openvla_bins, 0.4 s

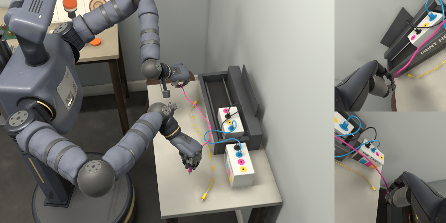R 78 184 1210, 1 87 50, 95 15 -26, 0, tips 15 37 125, 16 60 126, 6 45 65, -10 43 58, -22 41 52. L 58 -109 1466, 6 34 94, -94 35 -7, 1, tips 15 -36 124, 16 -58 126, 7 -44 64, -10 -43 58, -22 -41 52. Base. Camera 1190, -3 -65 -76

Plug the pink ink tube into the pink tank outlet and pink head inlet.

167 116 117 177 146 123 1 128 128 128 128 128 128 128 128 128 128 128 128 128 128 128 162 130 106 78 131 102 1 128 128 128 128 128 128 128 128 128 128 128 128 128 128 128 128 128 128
